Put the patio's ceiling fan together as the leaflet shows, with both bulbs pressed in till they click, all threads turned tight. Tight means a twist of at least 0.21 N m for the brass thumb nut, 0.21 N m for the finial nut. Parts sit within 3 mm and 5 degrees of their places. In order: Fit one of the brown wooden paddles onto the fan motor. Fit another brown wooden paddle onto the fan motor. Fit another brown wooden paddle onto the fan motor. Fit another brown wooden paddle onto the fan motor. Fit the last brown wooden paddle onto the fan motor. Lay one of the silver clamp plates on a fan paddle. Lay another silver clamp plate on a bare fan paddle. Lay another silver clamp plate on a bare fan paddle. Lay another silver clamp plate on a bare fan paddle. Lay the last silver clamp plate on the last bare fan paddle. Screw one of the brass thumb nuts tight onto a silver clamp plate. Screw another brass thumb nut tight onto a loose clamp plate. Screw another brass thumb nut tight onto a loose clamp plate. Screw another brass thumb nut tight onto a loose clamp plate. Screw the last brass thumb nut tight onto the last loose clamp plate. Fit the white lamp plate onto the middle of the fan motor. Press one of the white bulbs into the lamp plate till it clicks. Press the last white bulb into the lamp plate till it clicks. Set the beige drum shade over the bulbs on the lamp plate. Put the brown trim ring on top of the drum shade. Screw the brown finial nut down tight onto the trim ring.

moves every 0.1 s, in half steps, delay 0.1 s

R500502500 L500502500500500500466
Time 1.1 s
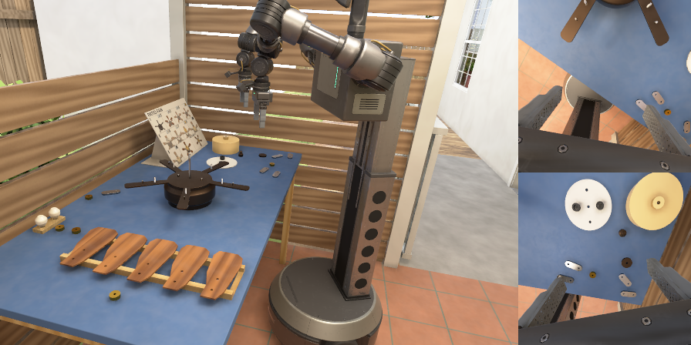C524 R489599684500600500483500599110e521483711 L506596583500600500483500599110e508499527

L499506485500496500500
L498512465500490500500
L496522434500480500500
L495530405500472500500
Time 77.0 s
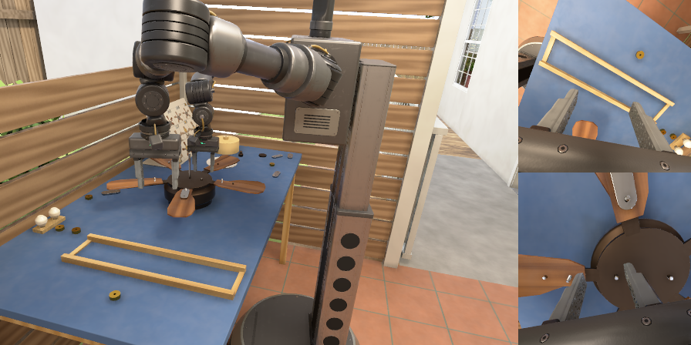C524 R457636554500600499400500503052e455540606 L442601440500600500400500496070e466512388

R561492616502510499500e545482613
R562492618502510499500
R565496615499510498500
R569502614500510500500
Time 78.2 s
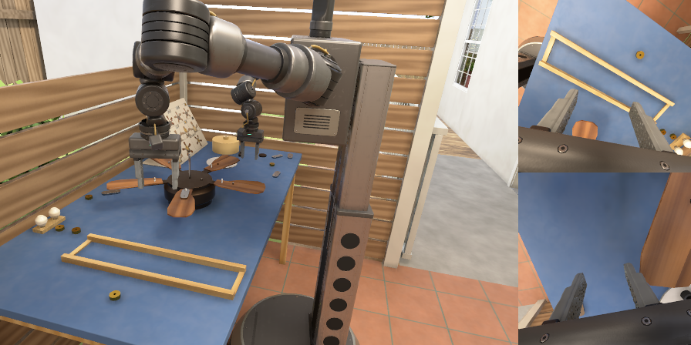C524 R501645612500600499403500523052e504546665 L442601440500600500400500496070e466512388

R598548581502510499500e667502548
R596548581502510499500
R594548578500508500500
R591548574501508502500
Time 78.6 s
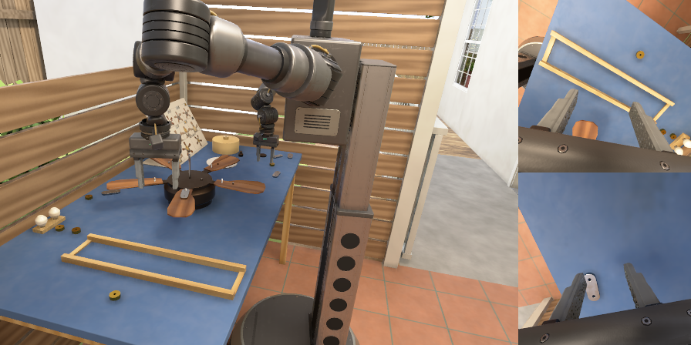C524 R519654628501600500404501529052e534547675 L442601440500600500400500496070e466512388

R578552566501508502500
R557556548
R533558527
R514552510e486528496
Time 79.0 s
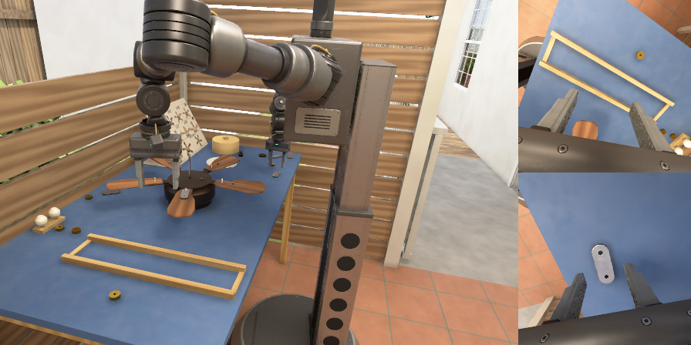C524 R533664639500600500406500533052e550544676 L442601440500600500400500496070e466512388

R501534502500502500500
hold
hold
hold
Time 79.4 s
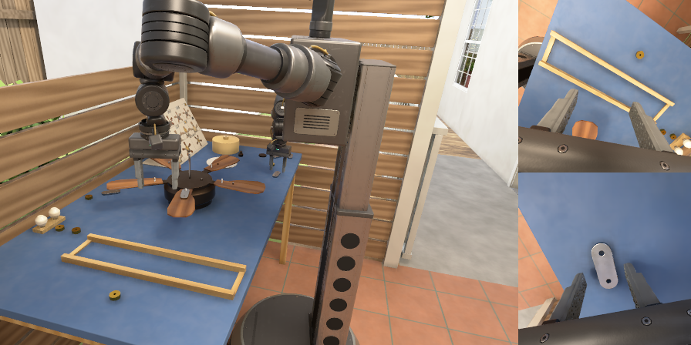C524 R534669640500600500406500534052e548548675 L442601440500600500400500496070e466512388

hold
R497512499
R495522498
R497528497
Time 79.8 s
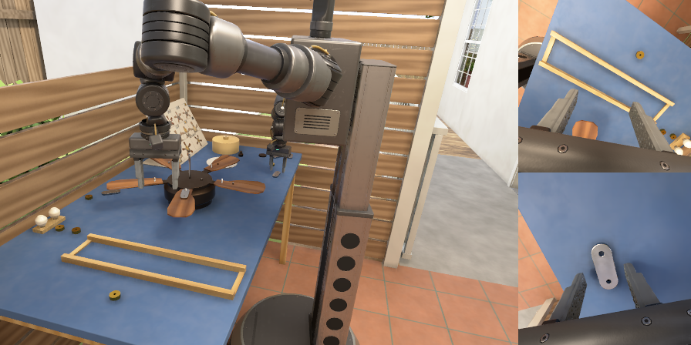C524 R534670640500600500406500534052e547548675 L442601440500600500400500496070e466512388

R499524496498500501463
R500516500
R500508500500500500500
hold
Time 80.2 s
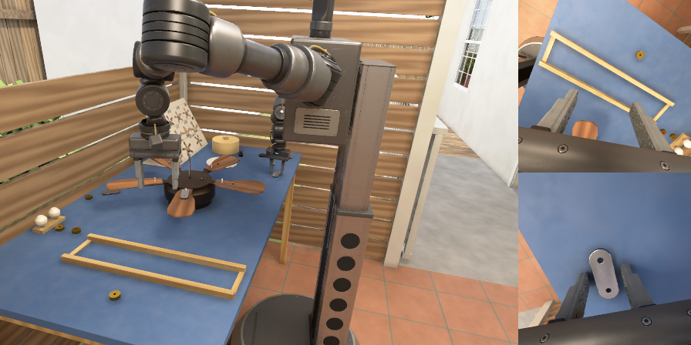C524 R533674640500600499406500534037e545551675 L442601440500600500400500496070e466512388

hold
hold
R500498500
R500480500
R496458495500498500500
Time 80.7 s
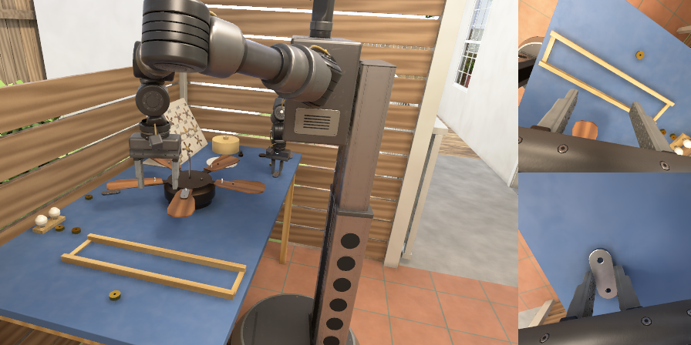C524 R533674640500600500406500534026e545551675 L442601440500600500400500496070e466512388

R476442479500486500500
R452440459500470500500
R426450439500454500500
R411462425500444500500
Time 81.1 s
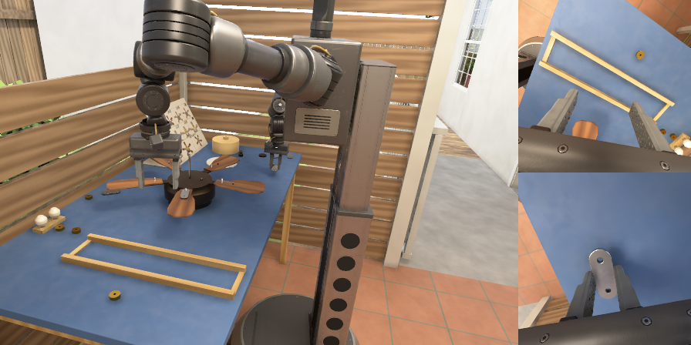C524 R529664636500600500403500526026e547547676 L442601440500600500400500496070e466512388

R399470416500438500500
R399472416500436500500
R404470410500436500500e345530454
R411470408502436499500
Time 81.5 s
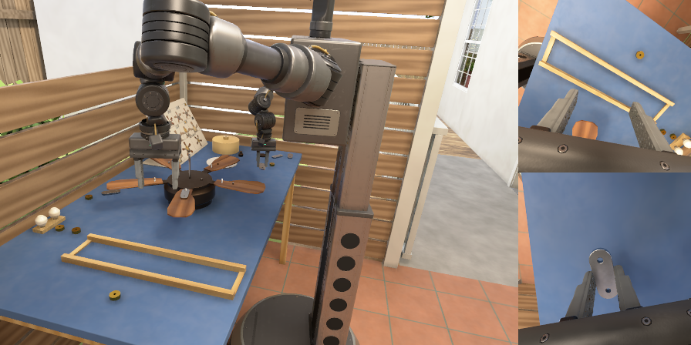C524 R511657621500600499401500487026e528554672 L442601440500600500400500496070e466512388

R421468398502436499500
R431470391500434500500
R446470381500434500500
R458470377500436500500e341486369
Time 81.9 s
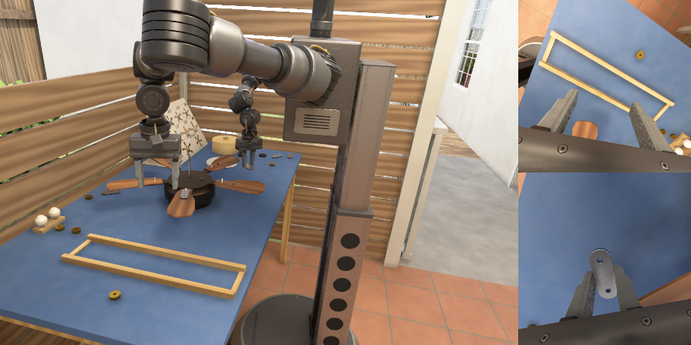C524 R496650602500600500415500447026e497557659 L442601440500600500400500496070e466512388

R465470374500436500500e344466348
R467468374500438500500e361448336
R472472381499442498500e398458351
R474474393500448500500
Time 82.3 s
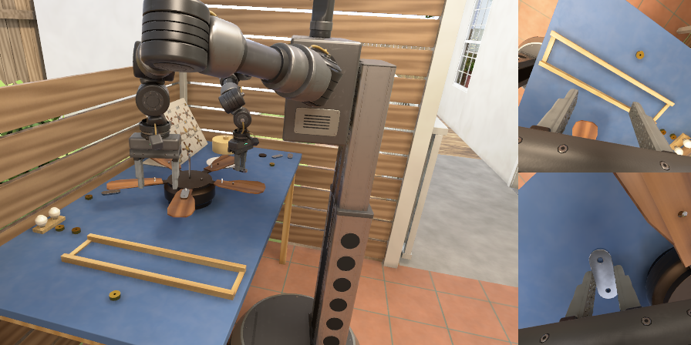C524 R488644579500600500445500417026e469553632 L442601440500600500400500496070e466512388

R481482415500458500500
R487486443498470501500e470474432
R492494471498484501500
hold
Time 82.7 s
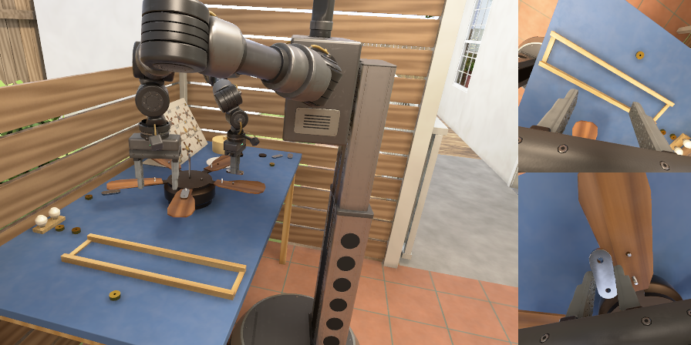C524 R484640562500600500471500404026e458548611 L442601439500600500400500496070e466512388

hold
hold
hold
R486506484
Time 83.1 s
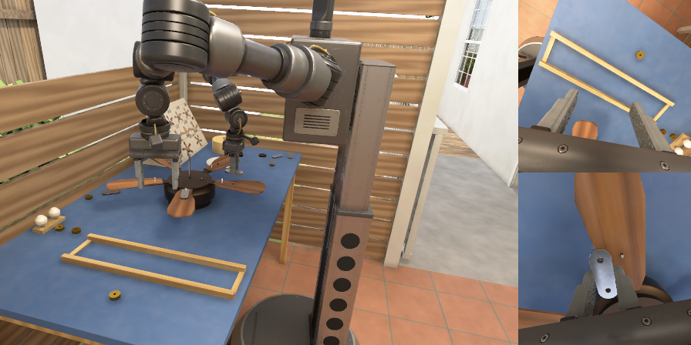C524 R484640560500600500474499403026e457547609 L442601440500600500400500496070e466512388

R470510468
R466516463
R474522473
R487528486
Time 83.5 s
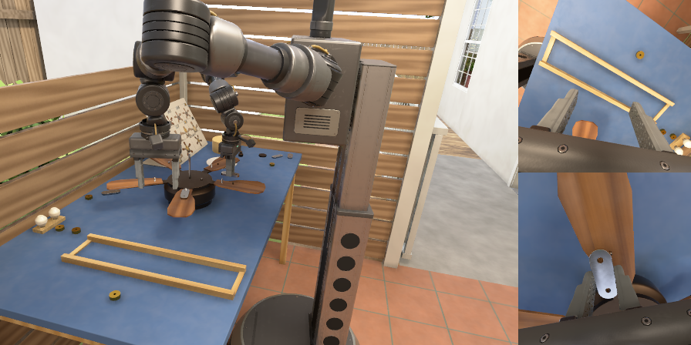C524 R480641556500600500474500403026e456547606 L442601440500600500400500496070e466512388

R497530497500500500500
R501532502
R501530502
R500520500
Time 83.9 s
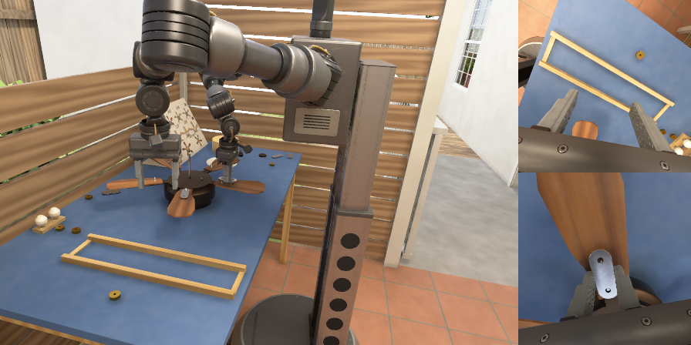C524 R478646554500600500474500403026e457552605 L442601440500600500400500496070e466512388

hold
R500504500
hold
hold
R500504500500500500514
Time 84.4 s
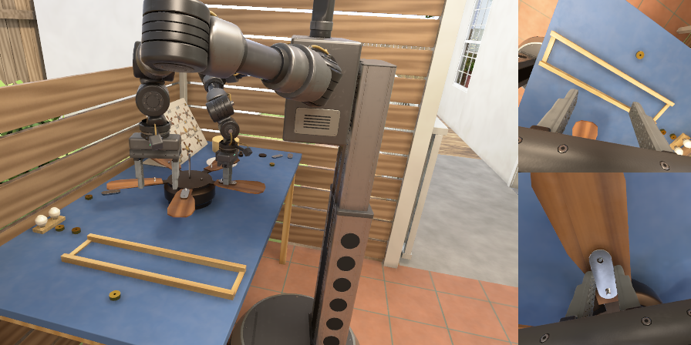C524 R478648554500600500474500403026e457554605 L442601440500600500400500496070e466512388

hold
hold
hold
R500488500
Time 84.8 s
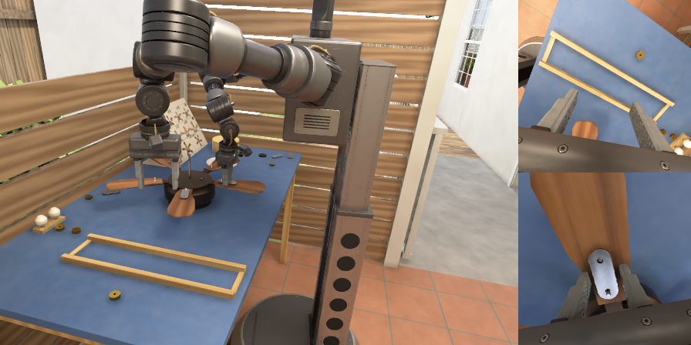C524 R478649554500600500474500403040e457554605 L442601440500600500400500496070e466512388

R501466502
R505450521500498500512
R514452559500492500500
R521468597500486500500e527458598
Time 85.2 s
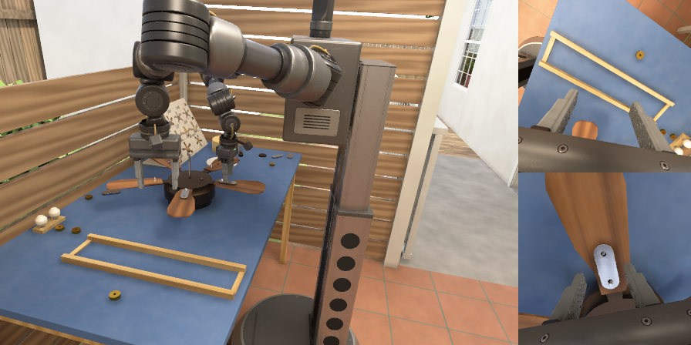C524 R479642556500600500475500403052e457549606 L442601439500600500400500496070e466512388

R526486624500480500500
R528498636500478500500
R529502640500478500500
R529502640502478499500
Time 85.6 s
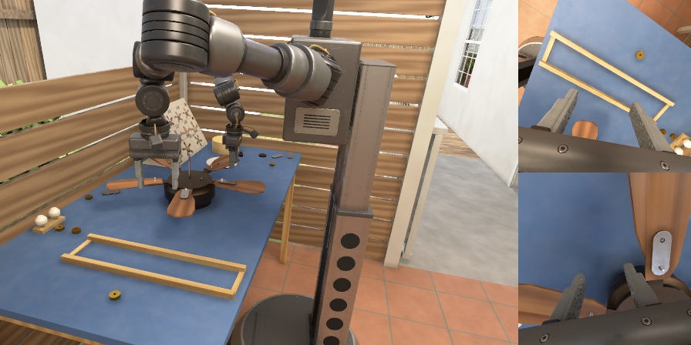C524 R483639579500600499487499401052e465544628 L442601440500600500400500496070e466512388

R530502638502478499500
R530502638500478500500e651480632
R530502638500478500500e663478617
R531504639500478500500e671480598
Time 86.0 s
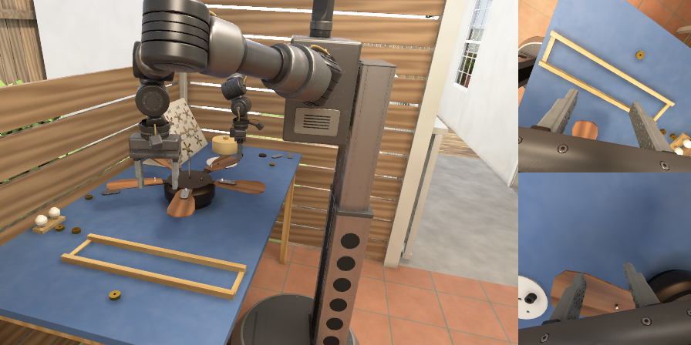C524 R489639606500600500502500400052e490542657 L442601440500600500400500496070e466512388

R533506639500478500500e672484576
R540512634500478500500e665488555
R547516630501476502500e658494536
R558524626502476499500e650500525
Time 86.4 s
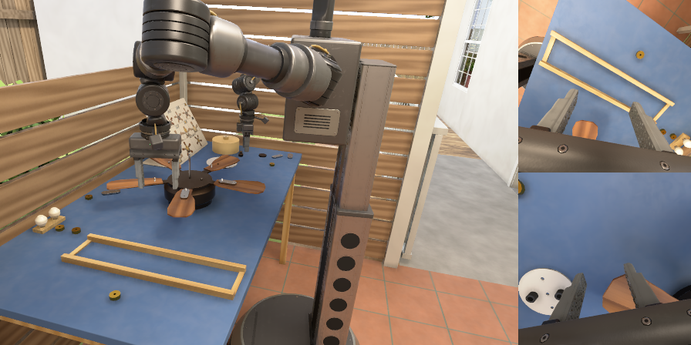C524 R495640632500600499516499401052e522539673 L442601440500600500400500496070e466512388

R565530621502476499500
R571534620500478500500
R572538617501478502500
R573538614501478502500
